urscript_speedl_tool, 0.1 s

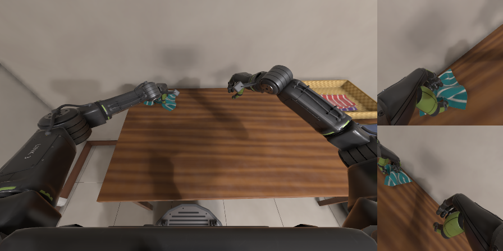R 197 393 490, -7 97 25, -26 -26 93, 19, tips 15 30 124, 21 64 125, 4 64 125, -13 64 122, -27 66 109. L -133 518 601, 2 97 25, -4 25 -97, 38, tips 15 -20 124, 21 -73 125, 4 -73 125, -13 -74 122, -28 -75 109. Base. Head 0 52. Camera 1354, 0 79 61, 100 0 0

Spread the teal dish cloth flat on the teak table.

speedl(in_tool([0.000, 0.000, 0.000, 0.00, 0.00, 0.00]), a=5) # right
rq_move(205) # right
set_thumb([0.000, 0.000, 0.000]) # right
set_index([0.000, 0.000, 0.000]) # right
set_middle([0.000, 0.000, 0.000]) # right
set_ring([0.000, 0.000, 0.000]) # right
set_little([0.000, 0.000, 0.000]) # right
speedl(in_tool([0.035, -0.016, 0.122, -0.18, 0.01, -0.03]), a=5) # left
rq_move(155) # left
set_thumb([0.000, 0.000, 0.000]) # left
set_index([0.000, 0.000, 0.000]) # left
set_middle([0.000, 0.000, 0.000]) # left
set_ring([0.000, 0.000, 0.000]) # left
set_little([0.000, 0.000, 0.000]) # left
set_base([0.000, 0.000, 0.00])
set_head([0.00, 0.00])
